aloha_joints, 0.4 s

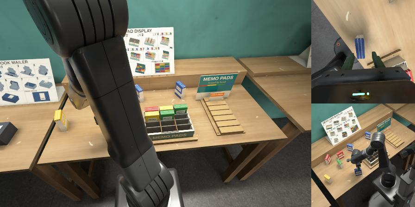R joints -39 21 115 -1 44 -26, 354 149 136, 0 -1 -100, 91 -42 1, 54. Torso joints 473. Base. Head -6 44. Camera -88 -8 698, 71 -8 -70, -11 -99 0
[-0.674, 0.366, 2.006, -0.019, 0.774, -0.448, 0.49, 0.473, 0.000, 0.000, 0.000, -0.110, 0.771]

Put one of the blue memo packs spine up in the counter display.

[-0.703, 0.376, 2.000, -0.004, 0.765, -0.406, 0.49, 0.473, 0.000, 0.000, 0.000, -0.108, 0.771]
